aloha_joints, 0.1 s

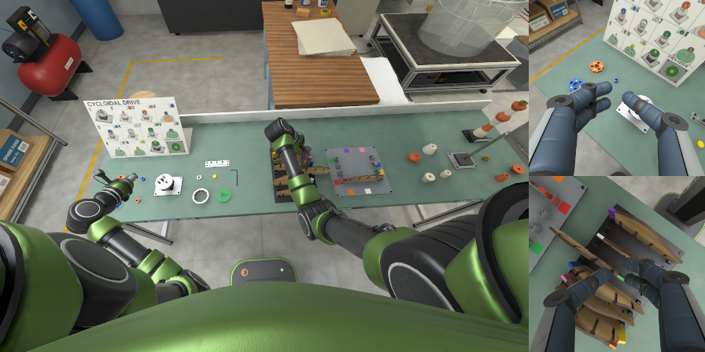R joints -16 21 78 135 96 50, 559 -192 151, -29 -25 -92, -66 75 0, 16, tips 0 -17 145, 12 16 146, -12 17 146. L joints 52 -8 121 53 -81 61, 458 506 255, 63 44 -64, 57 -82 0, 13, tips 0 15 145, 12 -14 146, -12 -14 146. Torso joints 834. Base. Camera 98 -3 921, 46 -3 -89, -6 -100 0
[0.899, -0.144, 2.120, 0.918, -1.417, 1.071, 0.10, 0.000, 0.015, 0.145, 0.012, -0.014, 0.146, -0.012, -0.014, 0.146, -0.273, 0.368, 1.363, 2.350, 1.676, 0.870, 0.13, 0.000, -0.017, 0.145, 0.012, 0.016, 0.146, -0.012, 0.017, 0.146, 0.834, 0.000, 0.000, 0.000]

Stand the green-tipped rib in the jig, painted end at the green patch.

[0.899, -0.144, 2.121, 0.918, -1.417, 1.071, 0.10, 0.000, 0.016, 0.145, 0.012, -0.014, 0.146, -0.012, -0.014, 0.146, -0.251, 0.314, 1.377, 2.291, 1.491, 0.519, 0.08, 0.000, -0.012, 0.143, 0.012, 0.011, 0.144, -0.012, 0.012, 0.144, 0.834, 0.000, 0.000, 0.000]
